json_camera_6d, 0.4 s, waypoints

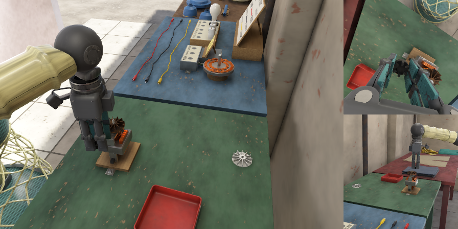R -177 57 656, -1 78 62, 1 -62 78, 31. Camera 1389, 0 -78 -63
{"arm": {"position": [-0.177, 0.057, 0.656], "rotation": [-1.000, -0.018, 0.003, 0.014, -0.620, 0.784], "gripper": 0.031}}

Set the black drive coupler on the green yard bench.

{"arm": {"position": [-0.183, 0.128, 0.672], "rotation": [-0.789, -0.390, 0.474, 0.614, -0.484, 0.624], "gripper": 0.023}}
